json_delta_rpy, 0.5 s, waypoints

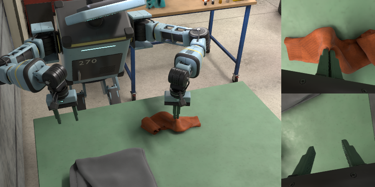R 573 -216 174, 2 11 -99, -15 -98 -11, 58. L 568 258 67, 1 1 -100, -37 -93 -1, 2. Base. Camera 1702 -267 1091, -77 24 -59, 30 95 0

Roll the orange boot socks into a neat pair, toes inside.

{"right": {"position": {"x": -0.1, "y": 0.2, "z": 0.3}}, "left": {"position": {"x": -31.8, "y": 8.2, "z": -21.7}, "rotation": {"roll": -0.2, "pitch": -0.1, "yaw": 2.4}, "grip": 0.03}, "base": {"forward": -0.1, "left": 0.0, "turn_left": 0.0}}
